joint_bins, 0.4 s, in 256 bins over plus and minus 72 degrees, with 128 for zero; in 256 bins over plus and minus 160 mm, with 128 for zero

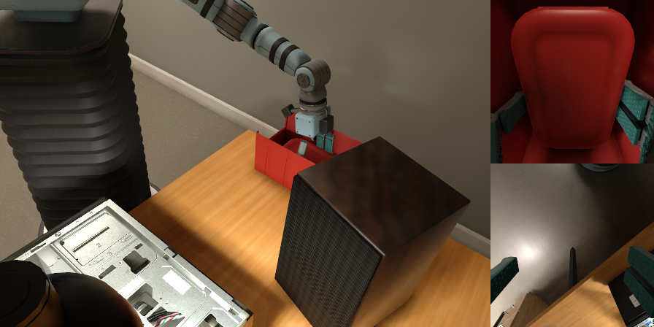R joints 70 0 45 0 -115 0, 553 -212 256, 0 0 -100, 0 100 0, 120. L joints 17 58 43 53 -69 7, 314 655 62, 14 14 -98, -71 71 0, 100. Torso joints 358. Camera 1045 375 718, -74 11 -67, 9 99 5

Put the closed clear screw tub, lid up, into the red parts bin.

128 128 128 128 128 128 255 115 145 152 143 117 143 213 128
